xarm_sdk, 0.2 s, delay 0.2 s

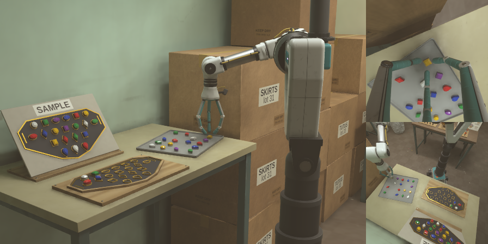R 337 -668 39, 0 0 -100, -17 99 0, 32, tips 0 -23 200, 19 11 199, -20 12 200. Base. Camera 156 1377 569, 14 -96 -23, -99 -15 0
arm.set_servo_cartesian([337.3, -667.7, 38.6, -179.9, 0.0, -170.2])
arm.set_gripper_position(158)
arm.move_thumb(0.0, -22.7, 199.5)
arm.move_index(19.4, 11.3, 199.3)
arm.move_middle(-19.6, 11.6, 199.7)
base.move(0.0, 0.0, 0.0)

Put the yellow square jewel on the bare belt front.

arm.set_servo_cartesian([337.5, -667.2, 18.3, -180.0, -0.1, -169.2])
arm.move_thumb(0.0, -22.4, 199.5)
arm.move_index(19.0, 11.2, 199.2)
arm.move_middle(-20.1, 11.7, 199.7)
base.move(0.2, -0.2, 0.0)
